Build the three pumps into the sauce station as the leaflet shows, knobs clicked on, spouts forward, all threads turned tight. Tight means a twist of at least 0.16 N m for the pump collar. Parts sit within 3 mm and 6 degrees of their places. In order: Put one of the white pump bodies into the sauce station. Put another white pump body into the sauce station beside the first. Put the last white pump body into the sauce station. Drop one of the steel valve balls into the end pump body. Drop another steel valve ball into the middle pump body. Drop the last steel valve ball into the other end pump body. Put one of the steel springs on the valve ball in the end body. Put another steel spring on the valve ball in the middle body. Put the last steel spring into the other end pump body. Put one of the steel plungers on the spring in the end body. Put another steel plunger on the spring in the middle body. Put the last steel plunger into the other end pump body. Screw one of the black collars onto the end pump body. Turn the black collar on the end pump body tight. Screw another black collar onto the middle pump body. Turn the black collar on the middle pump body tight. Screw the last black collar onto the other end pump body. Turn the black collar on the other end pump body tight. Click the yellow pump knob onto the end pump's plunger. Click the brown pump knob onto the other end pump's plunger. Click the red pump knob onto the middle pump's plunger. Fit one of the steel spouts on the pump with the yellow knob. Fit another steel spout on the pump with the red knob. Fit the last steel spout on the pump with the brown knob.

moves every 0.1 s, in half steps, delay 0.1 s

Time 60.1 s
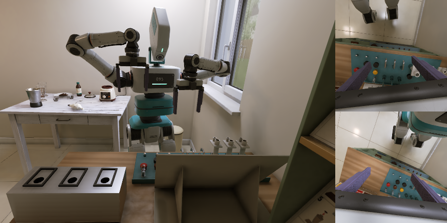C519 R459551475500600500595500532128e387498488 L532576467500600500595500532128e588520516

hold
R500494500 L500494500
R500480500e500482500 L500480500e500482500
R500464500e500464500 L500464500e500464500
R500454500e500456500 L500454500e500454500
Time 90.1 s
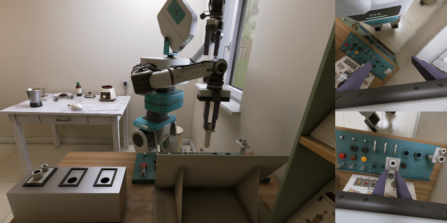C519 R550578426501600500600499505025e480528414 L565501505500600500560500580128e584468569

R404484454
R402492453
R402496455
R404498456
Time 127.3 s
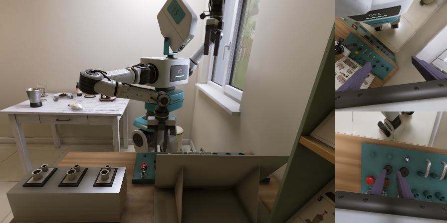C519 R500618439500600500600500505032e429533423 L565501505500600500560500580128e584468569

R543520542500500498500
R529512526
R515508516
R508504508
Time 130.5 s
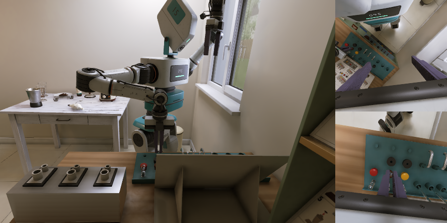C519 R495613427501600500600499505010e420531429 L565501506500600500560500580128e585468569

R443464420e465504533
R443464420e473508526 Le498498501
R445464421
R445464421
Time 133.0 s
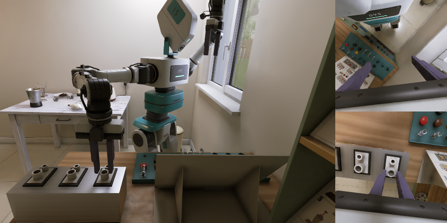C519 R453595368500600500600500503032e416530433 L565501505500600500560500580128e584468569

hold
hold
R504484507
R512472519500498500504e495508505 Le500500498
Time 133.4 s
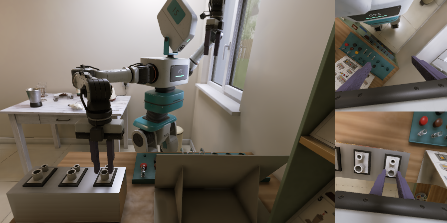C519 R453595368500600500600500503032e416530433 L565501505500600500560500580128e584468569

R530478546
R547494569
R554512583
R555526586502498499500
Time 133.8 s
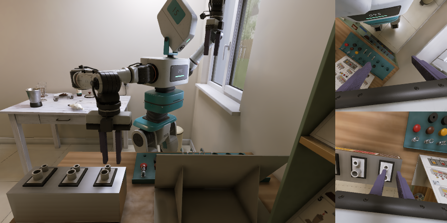C519 R459591377500600499600500504032e413531436 L565501505500600500560500580128e584468569

R554542583
R553556579
R548568572e500504500
R542570564
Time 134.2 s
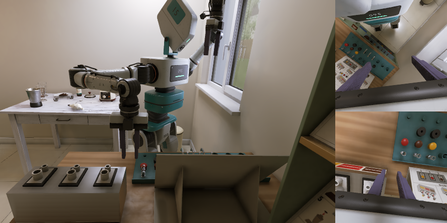C519 R471599395500600499600500504036e410531439 L565501506500600500560500580128e584468569

R534560554
R529548542500498498500
R520532530
R510518517
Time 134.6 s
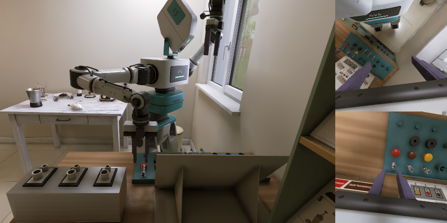C519 R479612407500600500600500505036e411531438 L565501505500600500560500580128e584469569

R504508507
hold
hold
R500512500
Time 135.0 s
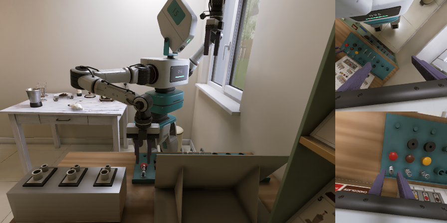C519 R480615409500600500600500505036e412531437 L565501505500600500560500580128e584469569

R500522500
R500528500
R500530500
R500524502
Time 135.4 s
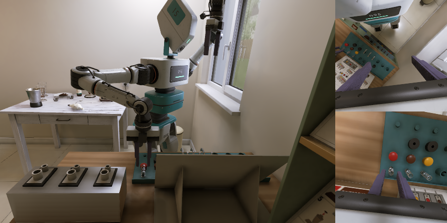C519 R480619409500600500600500505036e413531436 L565501505500600500560500580128e584469569

R500514500
hold
hold
R500500500500500500476
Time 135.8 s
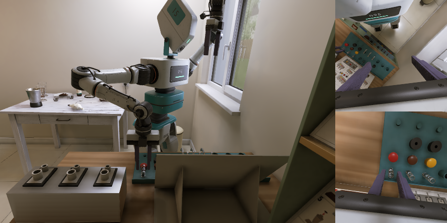C519 R480622409500600500600500505036e414531435 L565501505500600500560500580128e584469569

hold
hold
hold
hold
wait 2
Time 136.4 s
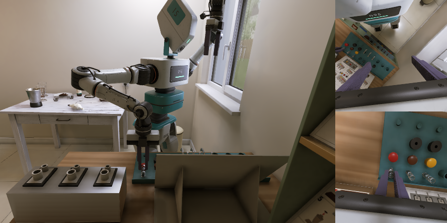C519 R480622409500600500600500505016e414531435 L565501505500600500560500580128e584469569

R500500500500500500494
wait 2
R500482500
R498460500
R487440493
R473432485e477504525 Le500498500
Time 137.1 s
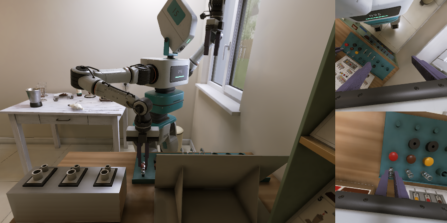C519 R480617409500600500600500505016e412531436 L565501505500600500560500580128e584469569

R447432473e471506534
R427436462e469506542
R420438458
R420440458
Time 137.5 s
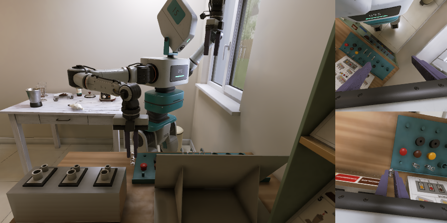C519 R467602402501600500600499505016e406531444 L565501506500600500560500580128e584468569

R420440456
R418440455501502502500
R414448454e496504507
R411458451e497504503
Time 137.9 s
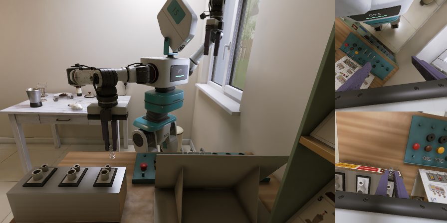C519 R450589393501600501600499505016e402531450 L565501506500600500560500580128e584468569

R408468448
R405476450
R406484448e506480493
R404492446
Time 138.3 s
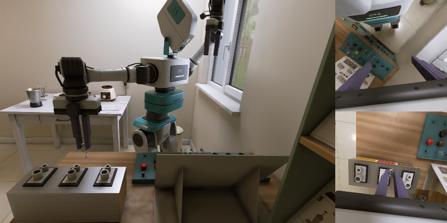C519 R429582382501600501600499504016e402531450 L565501505500600500560500580128e584468569

R404498446
R406502448497502503500
R419504453
R435504461
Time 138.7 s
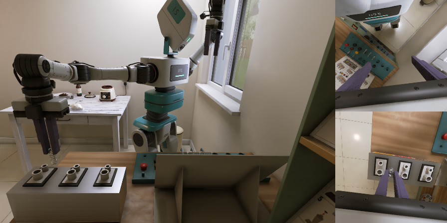C519 R409581371501600501600498504016e405528445 L565501505500600500560500580128e585468570

R457504473
R475504484
R488502491
R497500497
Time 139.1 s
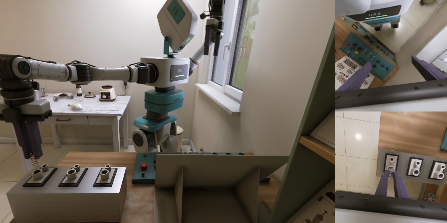C519 R401582367500600501600500504016e409527440 L565501505500600500560500580128e585468570

hold
hold
R502510500502500500500
R502520500
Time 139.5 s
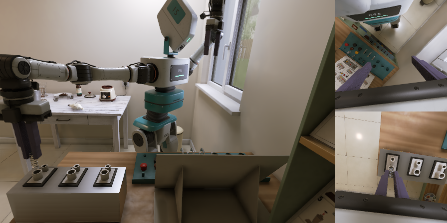C519 R401582366500600500600500504016e409527440 L565501506500600500560500580128e585468570

R500524498
R498526500
R500534500
R500540500
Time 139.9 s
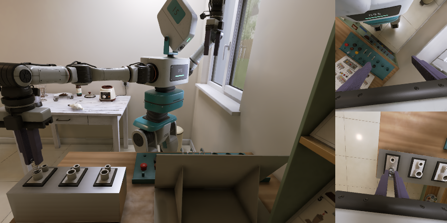C519 R401588366500600501600500504016e409528440 L565501505500600500560500580128e585468570

R500534500
R500524500
R500512500
hold
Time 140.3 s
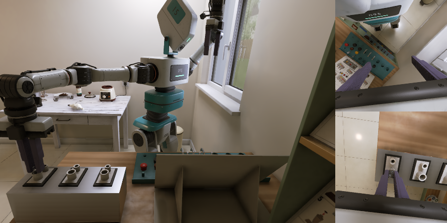C519 R401595366500600501600500504016e409529440 L565501505500600500560500580128e585468570

hold
R500500500500500500520
hold
hold
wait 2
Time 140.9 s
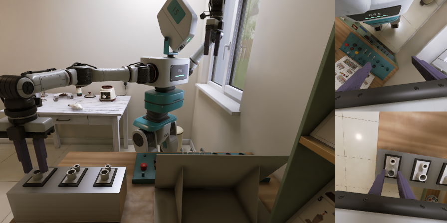C519 R401595366500600501600500504036e409529440 L565501505500600500560500580128e585468570

hold
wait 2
R504484501
R513470505
R541478518
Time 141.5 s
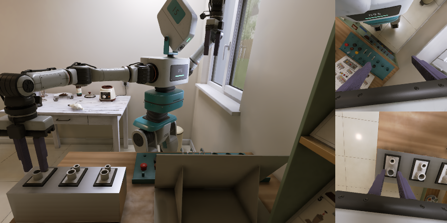C519 R401592366500600501600500504036e409528440 L565501505500600500560500580128e585468570

R569492531
R587498540e475508535
R592500543
R594504544
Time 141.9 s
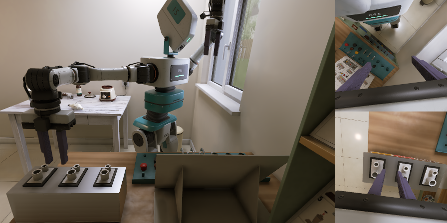C519 R417590373499600500600501504036e404528446 L565501506500600500560500580128e584468569

R596506546
R596506546500498498500
R596508544
R596514544
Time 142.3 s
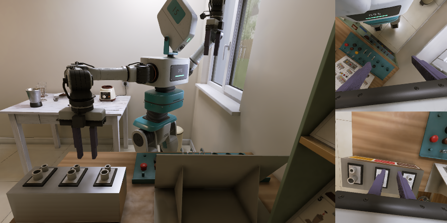C519 R437591383499600500600501504036e402529449 L565501506500600500560500580128e584468569

R595520542e510506484
R591528541e513508479
R591532541e519504474
R589536540e522504468
